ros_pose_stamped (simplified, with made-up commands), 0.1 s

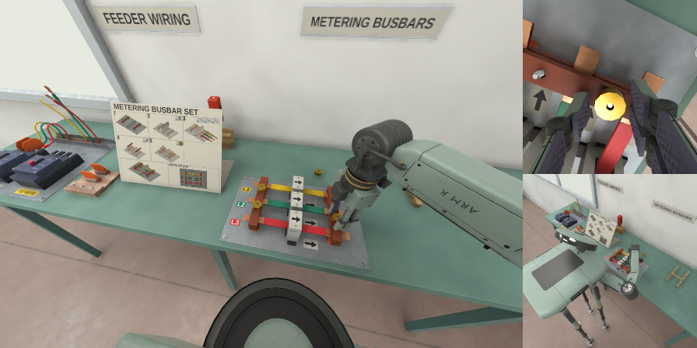R 534 -138 77, 0 -1 -100, -92 -40 0, 38. Base. Head 12 45. Camera 236 17 502, 69 15 -71, 21 -98 0
pose: {position: {x: 0.5344, y: -0.1382, z: 0.0773}, orientation: {x: 0.837, y: -0.547, z: 0.003, w: 0.002}}
gripper: {position: 0.0384}
base: {forward: 0.0000, left: 0.0000, turn_left: 0.000}
head: {pan: 0.209, tilt: 0.784}

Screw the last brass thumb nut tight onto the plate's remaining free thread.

pose: {position: {x: 0.5345, y: -0.1387, z: 0.0805}, orientation: {x: 0.834, y: -0.552, z: 0.000, w: 0.002}}
